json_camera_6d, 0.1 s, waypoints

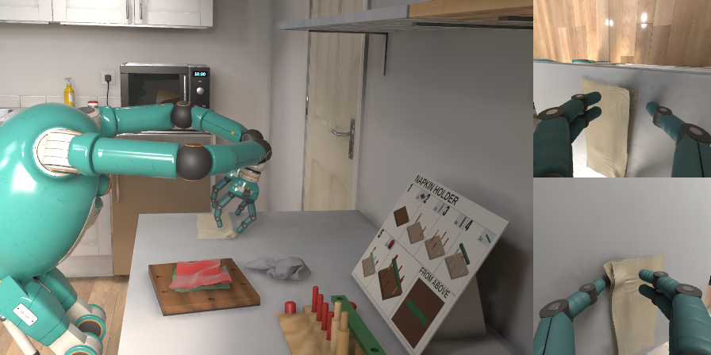R -107 139 1769, -36 92 15, -92 -33 -21, 46, tips 0 -32 145, 12 31 147, -12 31 147. L -132 95 1961, -37 92 16, 92 33 22, 62, tips 0 43 146, 12 -37 147, -12 -37 147. Base. Camera 559, 3 -98 -22
{"right": {"position": [-0.107, 0.139, 1.769], "rotation": [0.146, 0.220, -0.964, -0.920, -0.329, -0.214], "gripper": 0.046, "thumb": [0.000, -0.032, 0.145], "index": [0.012, 0.031, 0.147], "middle": [-0.012, 0.031, 0.147]}, "left": {"position": [-0.132, 0.095, 1.961], "rotation": [-0.149, -0.227, 0.963, 0.918, 0.330, 0.220], "gripper": 0.062, "thumb": [0.000, 0.043, 0.146], "index": [0.012, -0.037, 0.147], "middle": [-0.012, -0.037, 0.147]}, "base": [0.000, 0.000, 0.000]}

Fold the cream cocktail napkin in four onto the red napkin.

{"right": {"position": [-0.105, 0.123, 1.767], "rotation": [0.146, 0.220, -0.965, -0.965, -0.184, -0.188], "gripper": 0.047, "thumb": [0.000, -0.032, 0.146], "index": [0.012, 0.031, 0.147], "middle": [-0.012, 0.031, 0.147]}, "left": {"position": [-0.130, 0.079, 1.957], "rotation": [-0.148, -0.226, 0.963, 0.963, 0.189, 0.193], "gripper": 0.059, "thumb": [0.000, 0.039, 0.146], "index": [0.012, -0.036, 0.147], "middle": [-0.012, -0.036, 0.147]}, "base": [0.000, 0.000, 0.000]}
